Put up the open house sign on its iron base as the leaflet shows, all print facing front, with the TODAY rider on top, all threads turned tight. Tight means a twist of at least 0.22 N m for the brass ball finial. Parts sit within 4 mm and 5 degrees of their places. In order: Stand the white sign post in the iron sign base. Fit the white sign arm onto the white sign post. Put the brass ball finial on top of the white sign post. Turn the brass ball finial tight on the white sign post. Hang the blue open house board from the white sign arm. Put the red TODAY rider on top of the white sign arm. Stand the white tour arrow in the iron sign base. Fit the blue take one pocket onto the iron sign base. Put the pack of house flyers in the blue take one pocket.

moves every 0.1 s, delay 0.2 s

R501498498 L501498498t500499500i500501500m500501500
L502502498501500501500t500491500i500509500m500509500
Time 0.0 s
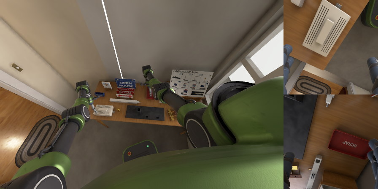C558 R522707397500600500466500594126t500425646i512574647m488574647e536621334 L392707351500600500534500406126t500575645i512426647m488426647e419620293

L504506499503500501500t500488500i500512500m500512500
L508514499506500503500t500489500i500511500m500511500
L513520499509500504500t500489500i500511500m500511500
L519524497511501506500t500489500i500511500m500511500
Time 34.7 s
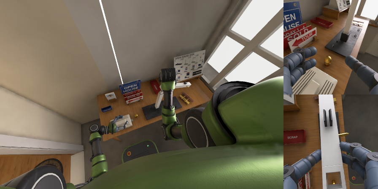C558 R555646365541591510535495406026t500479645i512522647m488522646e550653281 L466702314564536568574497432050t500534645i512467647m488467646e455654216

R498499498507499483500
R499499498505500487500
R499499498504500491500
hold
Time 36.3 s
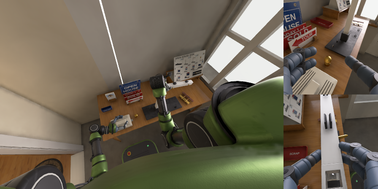C558 R555646364561577519534495406025t500479645i512522647m488521646e550654273 L466702314564536568574497432050t500534645i512467647m488467646e455654216

R499500499504500490500
R499500498505500489500
R499500498504500489500
R499500498503500490500
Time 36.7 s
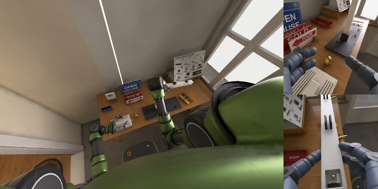C558 R555646364568570521534495406025t500479645i512522647m488521646e551655271 L466702314564536568574497432050t500534645i512467647m488467646e455654216

R499500499503500492500
hold
hold
hold
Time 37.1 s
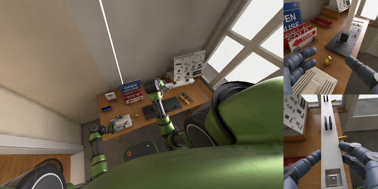C558 R554646364574563523533495406025t500479645i512522647m488521646e551655269 L466702314564536568574497432050t500534645i512467647m488467646e455654216

hold
R501501498
R501503498500500500500
R501505498
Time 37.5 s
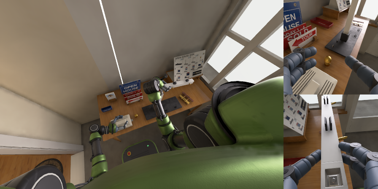C558 R554646364574563523533495406025t500479645i512522647m488521646e551655268 L466702314564536568574497432050t500534645i512467647m488467646e455654216

R501506499
R500506499
R500506499
R500506499
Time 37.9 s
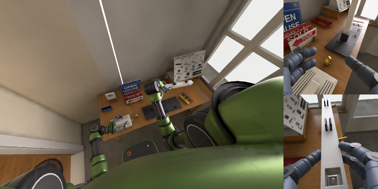C558 R555648364574563523533495406025t500479645i512522647m488521646e552655267 L466702314564536568574497432050t500534645i512467647m488467646e455654216

R500506499
R500506499
R500506498
R500506498
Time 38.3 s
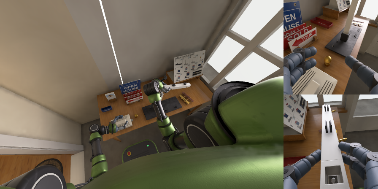C558 R554651364574563523533495406025t500479645i512522646m488521646e552655266 L466702314564536568574497432050t500534645i512467647m488467646e455654216

R500507498i500487494m500475491
R500506499i500496499m500472489
R501506499
R500506499t500521491i500499500m500470488
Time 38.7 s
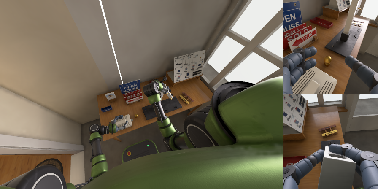C558 R554653364574563523533495406014t500483644i512505640m488524647e553655265 L466702314564536568574497432050t500534645i512467647m488467646e455654216

R500506499
R500506499
R500506499i500499500m500470487
R500506499
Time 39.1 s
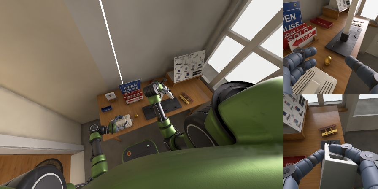C558 R554656364574563523533495406015t500483644i512505641m488524647e553655264 L466702314564536568574497432050t500534645i512467647m488467646e455654216

R500506499
R500506498
R500507498i500500501
R500507498
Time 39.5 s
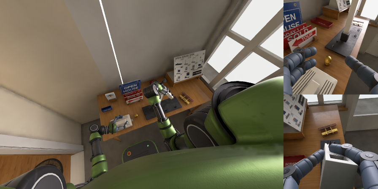C558 R554658364574563523533495406015t500483644i512506641m488524647e554655263 L466702314564536568574497432050t500534645i512467647m488467646e455654216

R500507499
R500505499
hold
R500501499
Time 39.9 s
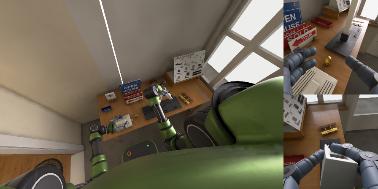C558 R554660364574563523533495406016t500483644i512508643m488524647e554655262 L466702314564536568574497432050t500534645i512467647m488467646e455654216

R500500499500500500500
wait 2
R500498499m500469486
R501497499
R503496499
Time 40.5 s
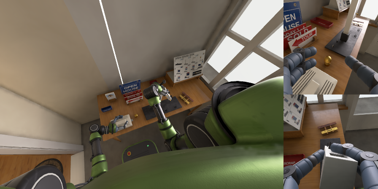C558 R555661364574563523533495406016t500483644i512508643m488524647e554655262 L466702314564536568574497432050t500534645i512467647m488467646e455654216

R505495500
R508492501
R509489502i500499500
R510485504
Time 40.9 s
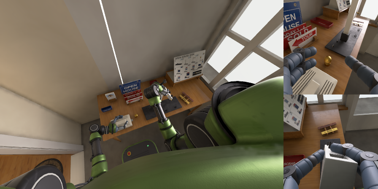C558 R556660365574563523533495406016t500483644i512508643m488524647e554655262 L466702314564536568574497432050t500534645i512467647m488467646e455654216

R511482506
R511480507
R510481507
R507484506
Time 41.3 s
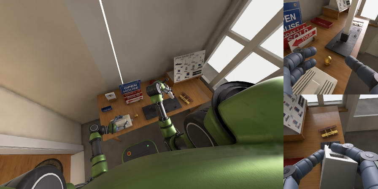C558 R560654367574563523533495406016t500483644i512508643m488524647e553655265 L466702314564536568574497432050t500534645i512467647m488467646e455654216

R505489503
R503493501i500499500m500468485
hold
hold
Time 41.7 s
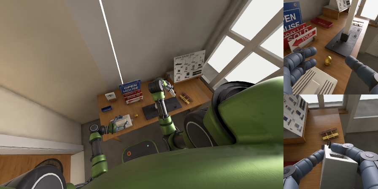C558 R562650368574563523533495406016t500483644i512508644m488524647e552655267 L466702314564536568574497432050t500534645i512467647m488467646e455654216

hold
R498498501500498500500
R497497504499495500500
R494495508497491500500
R491494512495488500500
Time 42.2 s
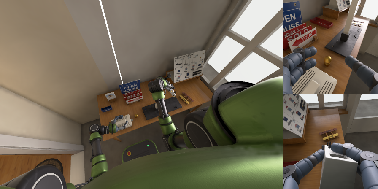C558 R561650369574563524534495406016t500483644i512509644m488524647e552655268 L466702314564536568574497432050t500534645i512467647m488467646e455654216

R488492516494484500500i500500499m500468484
R486491519493481500500
R485490520493479500500
R485490520493478500500
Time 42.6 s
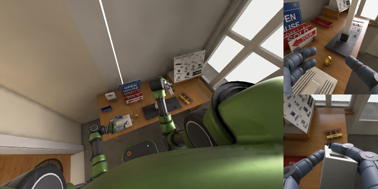C558 R558648374570565531548490413016t500483644i512509643m488524646e551655272 L466702314564536568574497432050t500534645i512467647m488467646e455654216

R484490519493478500500i500500501
R482491517493478500500
R478493512494478500500
R474495506495478500500
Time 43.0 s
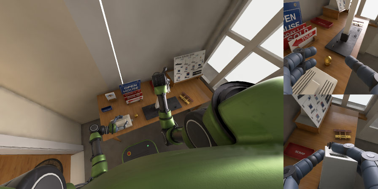C558 R553645381561568541568482429017t500483644i512510644m488524646e549654278 L466702314564536568574497432050t500534645i512467647m488467646e455654216

R469498497497478500500
R465501491498478500500
R462503486499477500500
R460504484500477500500
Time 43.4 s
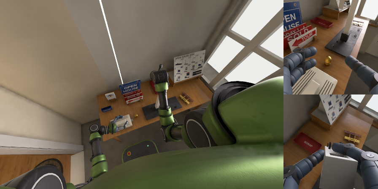C558 R543644383549571551584479450017t500483644i512510644m488524646e549654279 L466702314564536568574497432050t500534645i512467647m488467646e455654216

R460504483501477500500
R461506482501478500500 Lt500502500i500498500m500498500
R465509478501478499500 L501499503498499500500
R469513473502479499500 L503497507494499501500
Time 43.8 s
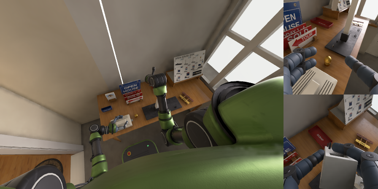C558 R529646379534570563594478474017t500483644i512510644m488524646e550654273 L466702314564536568574497432050t500534645i512467647m488467646e455654216

R475517467503481498500 L505495514489497502500
R479520463504482497500 L507493521484496503500
R483523459504484497500 L509492528479494504500
R485525457504484497500 L511490534476494505500
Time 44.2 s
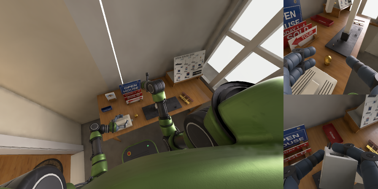C558 R519651370519568570597477496017t500483644i512510644m488524646e555655261 L467701317562542566575492434053t500536645i512466646m488466646e454654217

R486526456505484496500 L513489537473493505500
R486526457505484496500 L514488539472492505500
R486527456505484496500 L515487540470490506500
R486526457505484497500m500467484 L516486540469490506500
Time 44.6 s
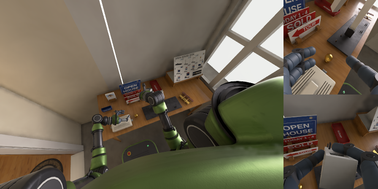C558 R513659356508564576595472513017t500483644i512510645m488524646e565652244 L471699329555563555580479444053t500536645i512466646m488466646e449655228

R487524460505485497500 L517485541468489507500
R489520465504487497500 L518484541468489507500
R492515473503490498500 L520484540467488508500
R494511481503493499500 L522484538466487508500
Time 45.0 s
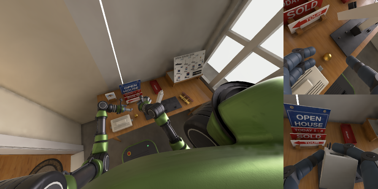C558 R508668342496559580590467528017t500483644i512511645m488523646e577646234 L476695343544583534588469464053t500536645i512466646m488466646e447653248

R496506489 L527483534466487509500
L531483529466488509500
L536483521466488510500
R500499498 L540484514466489510500
